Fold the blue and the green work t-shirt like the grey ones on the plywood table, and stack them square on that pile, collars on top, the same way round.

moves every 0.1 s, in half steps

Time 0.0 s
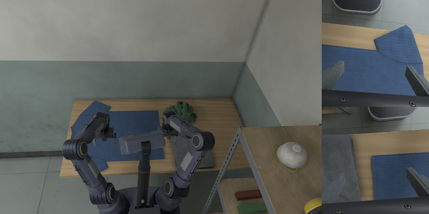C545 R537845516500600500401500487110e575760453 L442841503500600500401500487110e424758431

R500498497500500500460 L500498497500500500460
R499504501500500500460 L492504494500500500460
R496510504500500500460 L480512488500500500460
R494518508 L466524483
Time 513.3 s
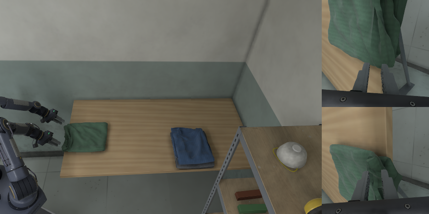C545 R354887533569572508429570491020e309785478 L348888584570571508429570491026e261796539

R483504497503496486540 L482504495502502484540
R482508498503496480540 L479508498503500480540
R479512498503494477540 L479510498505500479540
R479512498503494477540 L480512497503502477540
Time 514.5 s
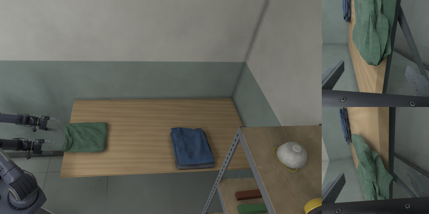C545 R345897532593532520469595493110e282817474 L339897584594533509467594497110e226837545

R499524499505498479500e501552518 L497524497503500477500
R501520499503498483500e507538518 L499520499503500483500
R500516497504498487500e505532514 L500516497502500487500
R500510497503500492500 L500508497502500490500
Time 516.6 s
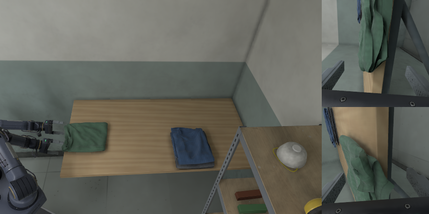C545 R355901535587546518455589490110e296807484 L346904585598515509485599499110e231856544

R531500503500502511500 L514502497
R531502500498502510500 L517500500
R531502500498502510500 L518500502499498501500
R525510500 L520500500
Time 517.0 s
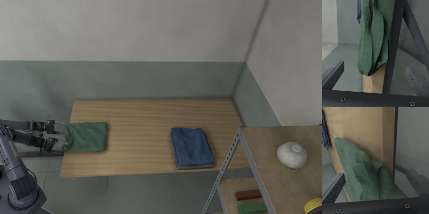C545 R361901536584552516449585490110e302804486 L349905585598515510485599499110e233857545

R514520500500500503500 L520498500500500500500
R506526500 L517498500
R503526497 L513500499
R503524497 L509498497
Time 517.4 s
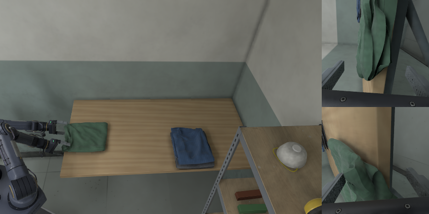C545 R364907536583554516447584490110e302807489 L353905586598515510485599498110e236858545

R501516499 L506498497
R501510499
L503498497
R500500497
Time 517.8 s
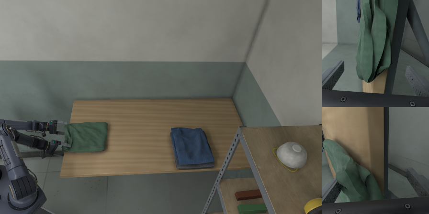C545 R364909536583554516447584490110e302810489 L354905586598515510485599498110e237858545

hold
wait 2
L501496499500500500460
L501492499500500500460
L503490497500500500460
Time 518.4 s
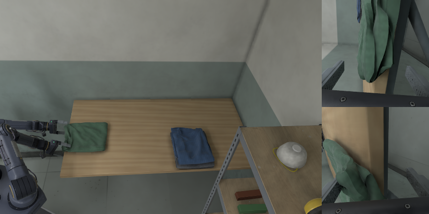C545 R364909536583554516447584490110e302810489 L354904586598515510485599498110e237857545

L503490497
L503492497500500500460
L501492499500500500460
L501494499500500500460
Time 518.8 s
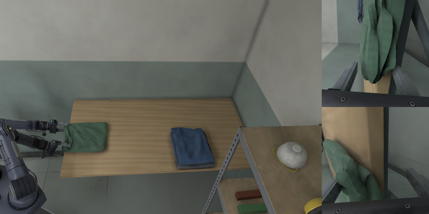C545 R364909536583554516447584490110e302810489 L354903586598515510485599498056e237856546

L500496497500500500460
L500498497500500500460
L499498499501500501490
L501498499501500501490
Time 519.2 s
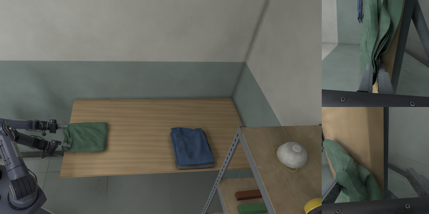C545 R364909536583554516447584490110e302810489 L354902586598516510484599498007e237856546

L501498499500500500495
hold
L500498497500500500491
L500498497501500499490
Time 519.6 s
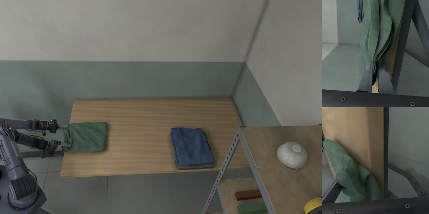C545 R364909536583554516447584490110e302810489 L354902586598515510485599498006e237856546

L500498497501500499495
L500500497500500500494
L503498497500500500493
L501498499500500500493
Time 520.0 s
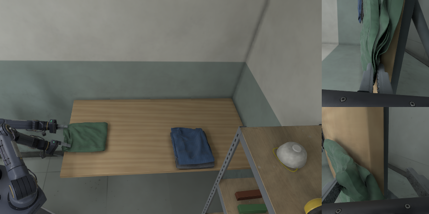C545 R364909536583554516447584490110e302810489 L354903586598515510485599498006e237856546

hold
L500498497
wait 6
R497502497
R494504497
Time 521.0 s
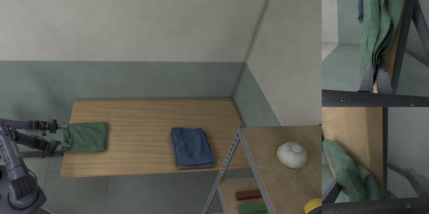C545 R363910536583554516447584490110e302810489 L354903586598515510485599498006e237856546

R492506497
R489506497
R486506497
R485504496
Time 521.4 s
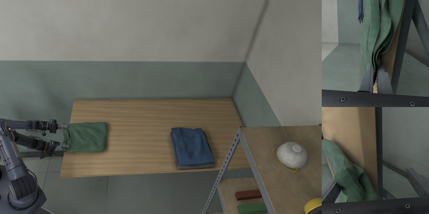C545 R361911536583554516447584490110e301811489 L354903586598515510485599498006e237856546

R482502495
R482500495
R482500495
R482502495
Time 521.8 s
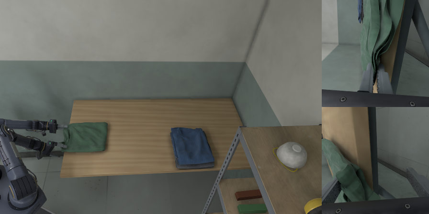C545 R357911535583554516447584490110e299811488 L354903586598515510485599498006e237856546

R482502495
R482502495
R485500496500500497500
R487500496
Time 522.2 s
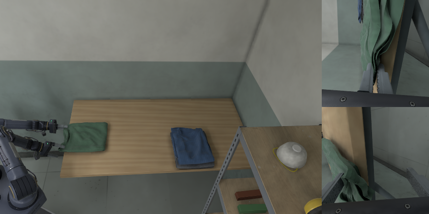C545 R353912535583553516448585490110e297812487 L354903586598515510485599498006e237856546

R489500497
R492500497
R496500496501500499500
hold
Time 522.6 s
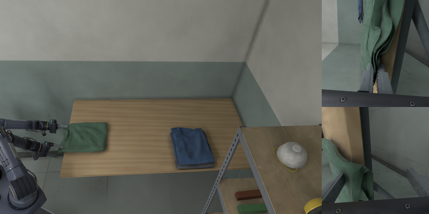C545 R351912534584552516449585490110e296813487 L354903586598515510485599498006e237856546

hold
hold
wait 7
R503498500500500497500
R504498499502500493500
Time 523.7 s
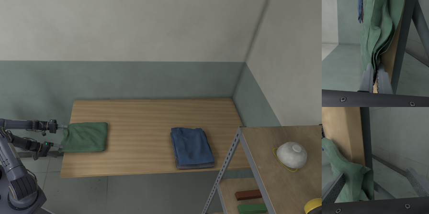C545 R352912535585551516450586490110e296814487 L354903586598515510485599498006e237856546

R507496499503500489500
R508492500503500486500
R511492500503500483500
R513492499505500482500
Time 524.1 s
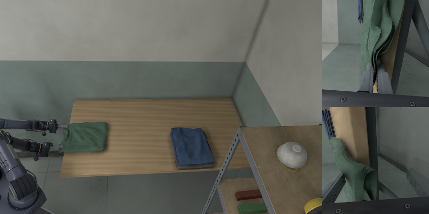C545 R354911535590541517460591492110e293818486 L354903586598515510485599498006e237856546

R513490499505500482500
R514488500505498482500
R517488500503498480500
R516488499503500480500
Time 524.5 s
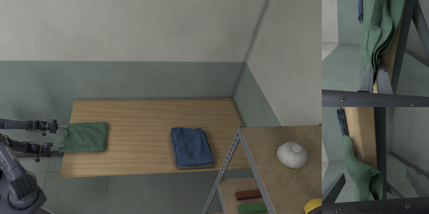C545 R357909535594527519473596494110e290825485 L354903586598515510485599498006e237856546

R516486499505500482500
R514486500504498485500
R511488500503498489500
R510490499503500492500
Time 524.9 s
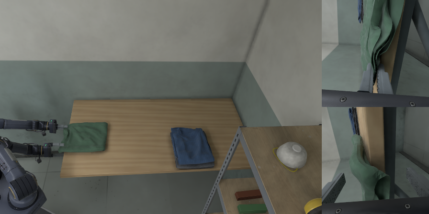C545 R359906536596517520483599497110e288830484 L354903586598515510485599498006e237856546

hold
hold
R501500499500500500500
hold
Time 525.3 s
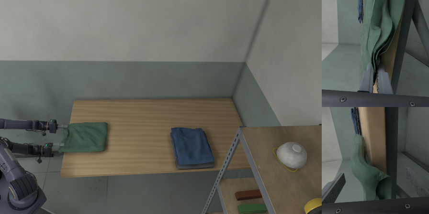C545 R360906536597515520485599497110e288831484 L354903586598515510485599498006e237856546

R500498497499500499460
R500498497500500497460
R501498499502500493460
R501498499503500492500
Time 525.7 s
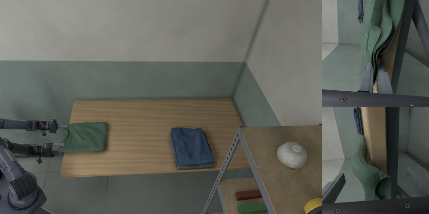C545 R360906536597512520488599498104e288833484 L354903586598515510485599498006e237856546

R501496499502500493500
R501490501500500494460
R503486500499500496460
R503486497500500500460
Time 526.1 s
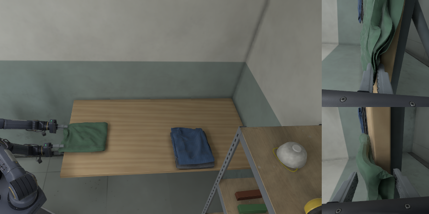C545 R360904536598508520492600497056e288834483 L354903586598515510485599498006e237856546

R503486497500500506460
R501490499500500506460
R500494497500500503490
R500498497500500500490
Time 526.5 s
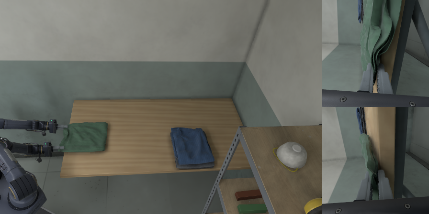C545 R360903536597511520489599497009e288831483 L354903586598515510485599498006e237856546

R500500497500500500495
R501500499500500500493
R501500499500500500490
R501498499500500500490
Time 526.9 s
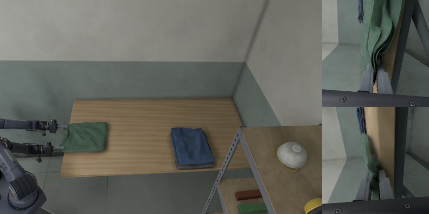C545 R360903536597511520489599497012e288831483 L354903586598515510485599498006e237856546

R500498497500500500494
R500498497501500501494
R500498497501500501493
hold
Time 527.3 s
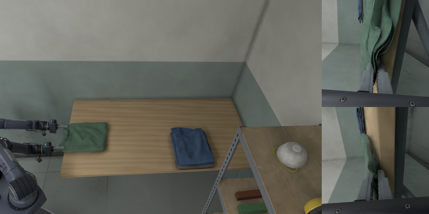C545 R360903536597512520489599497008e288831483 L354903586598515510485599498006e237856546

hold
R501500499
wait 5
R501490499500502503500 L501488499500498503500
R503478497498506507500 L501478499500498506500
R504468496500508511500 L503468497500496508500
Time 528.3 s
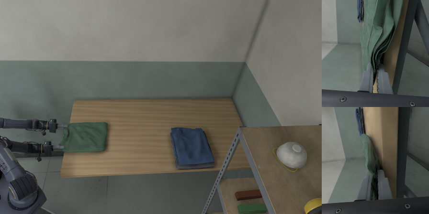C545 R360901536597514518486599497008e289828484 L354900586598517511483599498006e236854546

R506460497500510514500 L503462497500496511500
R507454499498508516500 L503454497500498514500
R507450499497504517500 L504450499500498514500
R509448497498502518500 L507446499498500516500
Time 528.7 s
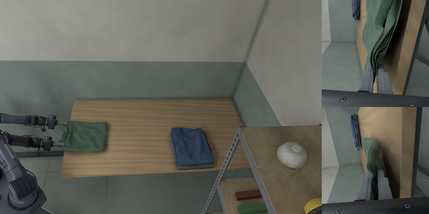C545 R361892536596525513475597497008e293813484 L355892586596526513474597497006e236841548

R509446497498500518500 L509448497497500517500
R510446499497500517500 L511446497498500518500
R510448499497500517500 L511448497498500518500
R511450500497500517500 L511448500498500518500
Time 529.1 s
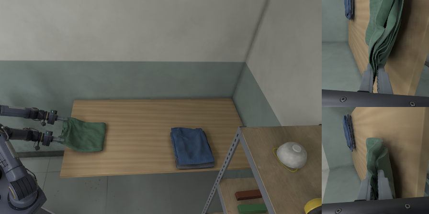C545 R363881536592538512462592495008e299797481 L357881586592538512462592495006e243820547

R513448499500502517500 L511446500498500518500
R511448497500502517500 L511446500498500518500
R510448499498500516500 L510448499498500516500
R509448497498500516500 L511448497498500516500
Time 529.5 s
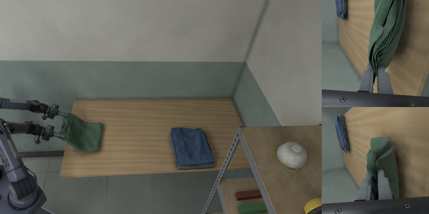C545 R365870537586550511451587494008e309784476 L359870586586550511451587494006e253800541

R509448497498500516500 L510448499498500516500
R509446497498500516500 L511446497498500516500
R511446497497500514500 L511446497498500516500
R510446496497500514500 L511446497498500516500
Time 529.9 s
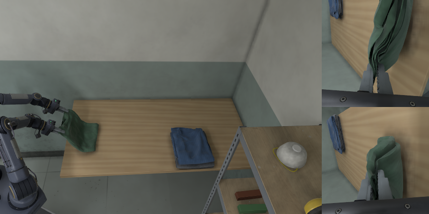C545 R367859537580559510441581492008e319773471 L361859586580559510441581492006e263788533

R509446497500500514500 L510446496498500516500
R507446496500500514500 L509446494498500516500
R507446493497500514500 L506444494498500516500
R506446494497500514500 L503446494498498516500
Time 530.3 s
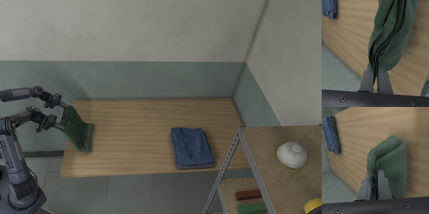C545 R369848536573567509433574491008e328766464 L363848586573568509433573491006e270780526

R506444494498500513500 L502444493500498514500
R504446493498498513500 L502446493500498514500
R504448493498498513500 L500448492497498514500
R504448490497498514500 L499448490497498514500
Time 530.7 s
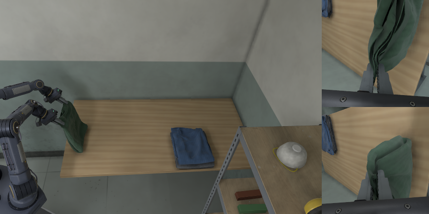C545 R370836535566575509426567489008e336761458 L363836585565575509425566489006e275776520

R504446490497496514500 L499446490498496513500
R502450490498496513500 L497450489500496511500
R502454490500496511500 L497454489500496511500
R502464493500498508500 L497462491500498508500
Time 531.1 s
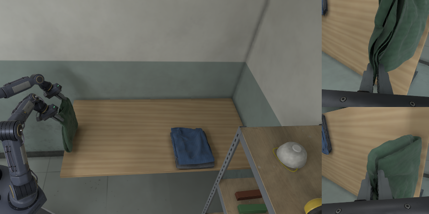C545 R371826534558581510420559486008e343758452 L363826583558581510420559486006e279774517

R502472493500498506500 L497472491498498507500
L497486494
R500494497
hold
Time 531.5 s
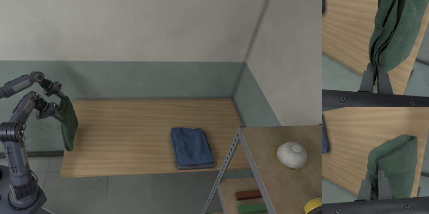C545 R371822533556582510419557486008e345757450 L363822582555583510418556485006e280774516

hold
hold
hold
hold
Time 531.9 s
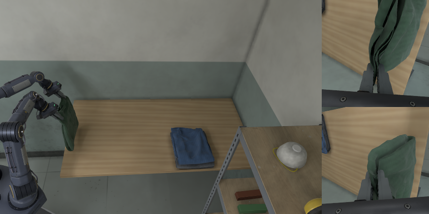C545 R371822533556582510419557486008e344757450 L363822582555583510418556485006e280774516

hold
hold
hold
hold
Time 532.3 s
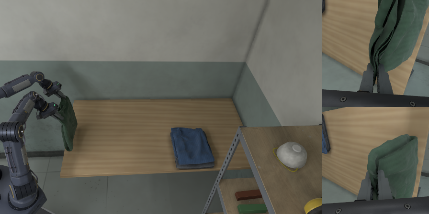C545 R371822533556582510419557486008e344757450 L363822582555583510418556485006e280774516

hold
hold
hold
hold
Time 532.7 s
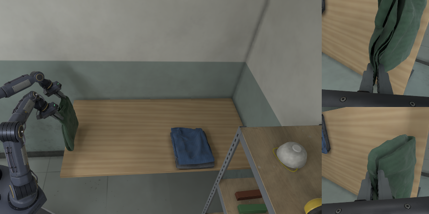C545 R371822533556582510419557486008e344757450 L363822582555583510418556485006e280774516

hold
hold
hold
hold
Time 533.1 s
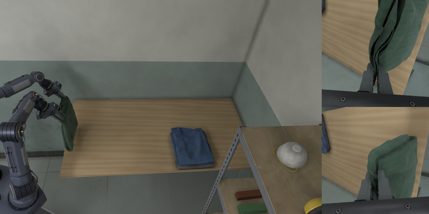C545 R371822533556582510419557486008e344757450 L363822582555583510418556485006e280774516

hold
R507496490500496503500 L499496490501496501500
R514496483499490504500 L499494482500490503500
R524494473498486507500 L500492469498486507500
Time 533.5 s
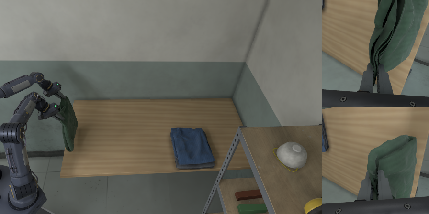C545 R373822531554583512419555481008e347756448 L362822580553584513419555481006e280772514

R529494469497482508500 L499494462497482508500
R534492467496480510500 L499494456497480508500
R536492465496478510500 L498492455497478508500
R539492465497478511500 L499490450497478511500
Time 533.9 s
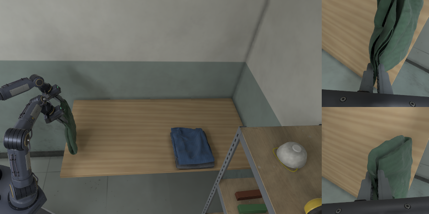C545 R381821524545588518419548468007e356754438 L362821571545587518419549468006e280767506

R539492465497478511500 L501490449497478511500
R539492465496476510500 L501492449496476510500
R537492467494476508500 L501492449494476508500
R533492468493478510500 L501492446493476510500
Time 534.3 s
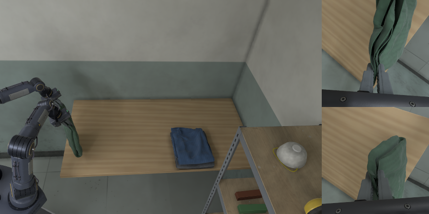C545 R389819518535591521422541452007e365755428 L363819560536591522423542452006e283764497

R536490468493476510500 L501492446493476510500
R534490469494476508500 L501492446493478510490
R534492469494476508500 L502492445494478508500
R534492469493478507500 L504492443494476508500
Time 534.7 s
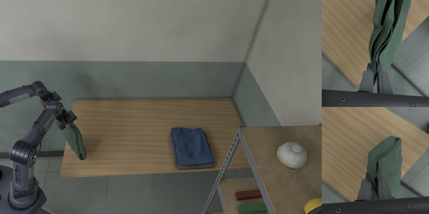C545 R397818511525594522429533437007e370756421 L364818549526594523430534438006e286762489

R533492471493478507500 L504494443491476508500
R533492474491476508500 L505492442491476508500
R530492474490476507500 L505492442491476508500
R530492474491476506500 L505492442490476507500
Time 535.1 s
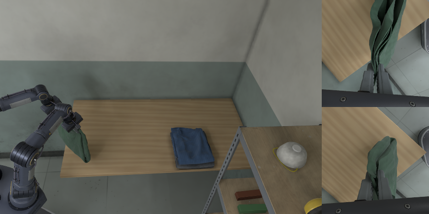C545 R404817506516597520440525424007e371756419 L366816537516597520440526424005e289762483

R529490475491476506500 L505492442490478507500
R529490475491476506500 L505492442491478506500
R527492476490478507500 L506492441491476506500
R526492475489478505500 L506492441489476505500
